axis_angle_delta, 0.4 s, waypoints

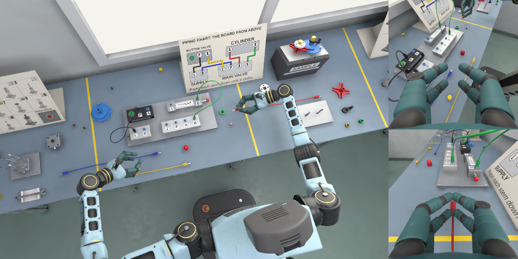R 580 -128 78, 2 88 -47, 100 -1 3, 0, tips 19 -7 130, 19 5 131, -19 8 131, -19 -10 131. L 405 395 210, 36 -70 -62, -89 -46 0, 18, tips 19 17 131, 19 -17 131, -19 -17 131, -19 17 131. Base. Camera 178 201 1302, 27 -6 -96, -22 -98 0

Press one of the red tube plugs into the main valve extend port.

right position: -5.2 9.7 3.0; rotation: -0.20 -0.83 0.52 28.4; gripper: 0.0; thumb: 0.0 0.7 -0.4; index: 0.0 -1.2 -0.6; middle: 0.0 -1.3 -0.6; ring: 0.0 1.4 -0.7
left position: 0.0 0.0 0.0; rotation: 0.26 -0.94 0.21 0.1; gripper: 1.8; thumb: 0.0 0.0 -0.1; index: 0.0 0.1 0.0; middle: 0.0 -0.1 0.0; ring: 0.0 0.0 0.0
base: 0.0 0.0 0.0
